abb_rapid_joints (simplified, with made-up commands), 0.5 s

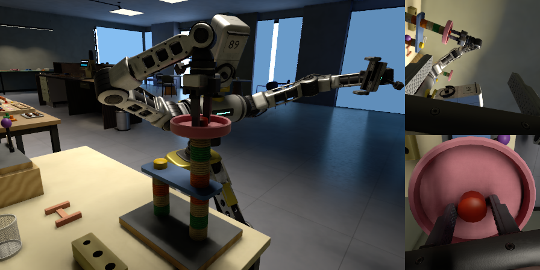R joints 141 58 -104 99 -59 115 -160, 360 -299 385, 0 0 -100, -40 92 0, 48. L joints -55 129 51 38 26 108 -161, 480 343 498, -1 -100 2, 14 2 99, 110. Torso joints 280. Base. Camera 873 -683 533, -77 58 -28, 60 80 2
T_ROB_R: MoveAbsJ [140.5,58.3,-103.9,98.7,-58.7,114.8,-159.5], v10, fine, tool0;
T_ROB_R: g_MoveTo 48.1;
T_ROB_L: MoveAbsJ [-55.0,128.7,51.0,38.5,25.7,108.3,-161.0], v10, fine, tool0;
T_ROB_L: g_MoveTo 110.0;
Set_torso [279.6];
Set_base [0.0,0.0,0.0];

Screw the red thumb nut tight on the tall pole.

T_ROB_R: MoveAbsJ [140.4,58.3,-103.7,98.7,-58.8,114.9,-160.4], v10, fine, tool0;
T_ROB_R: g_MoveTo 31.1;
